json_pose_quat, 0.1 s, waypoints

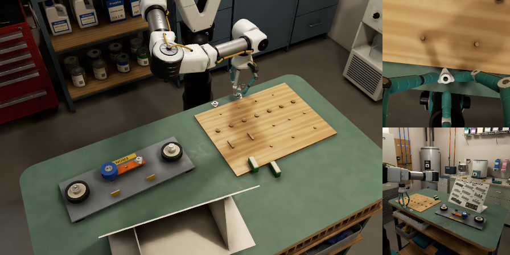R 319 36 28, 0 0 -100, -40 -91 0, 28, tips 0 -20 199, 18 10 199, -17 10 199. Base. Camera 1289 -651 1066, -62 29 -73, 45 89 -2
{"arm": {"position": [0.319, 0.036, 0.028], "rotation": [0.001, 0.978, -0.207, 0.001], "gripper": 0.028, "thumb": [0.000, -0.020, 0.199], "index": [0.018, 0.010, 0.199], "middle": [-0.017, 0.010, 0.199]}, "base": [0.000, 0.000, 0.000]}

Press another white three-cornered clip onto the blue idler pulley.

{"arm": {"position": [0.319, 0.035, 0.016], "rotation": [0.001, 0.978, -0.211, 0.002], "index": [0.017, 0.010, 0.199]}}
